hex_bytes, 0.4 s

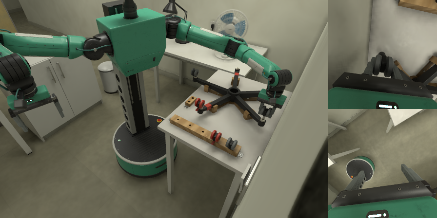R -442 476 498, 0 100 0, -83 0 -56, 110. L 485 690 731, 0 100 -1, -79 0 62, 41. Base. Camera 820, -2 66 75, 100 4 0

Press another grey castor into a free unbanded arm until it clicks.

8008008008008008000007FE801888800800800BB5800800800
